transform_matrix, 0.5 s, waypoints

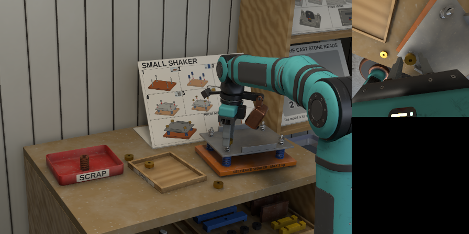R 624 -289 107, 0 0 -100, 44 -90 0, 41. Camera -315 905 762, 65 -67 -36, -71 -71 3
matrix: 0.898 0.441 0.001 0.624 0.441 -0.898 0.002 -0.289 0.001 -0.002 -1.000 0.107; gripper: 0.041

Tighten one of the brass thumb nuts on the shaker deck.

matrix: -0.106 0.994 0.003 0.624 0.994 0.106 -0.002 -0.289 -0.003 0.003 -1.000 0.108
